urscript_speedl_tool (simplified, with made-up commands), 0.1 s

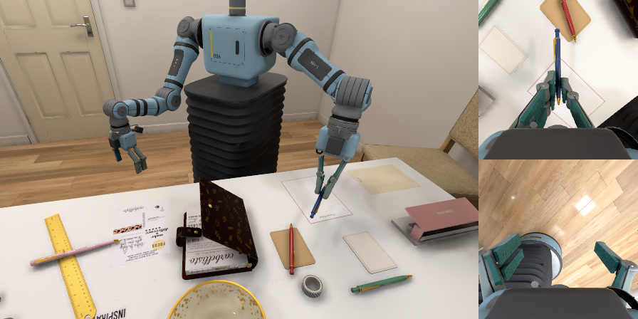R -415 551 817, 0 100 0, -85 0 53, 120. L 212 387 486, -14 97 -21, -86 -2 51, 9. Camera 1212, 1 53 85, 100 -1 0

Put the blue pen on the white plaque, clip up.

right: speedl(in_tool([0.000, 0.000, 0.000, 0.00, 0.00, 0.00]), a=5)
right: rq_move(0)
left: speedl(in_tool([0.089, -0.196, 0.047, 0.14, 0.00, -0.59]), a=5)
left: rq_move(240)
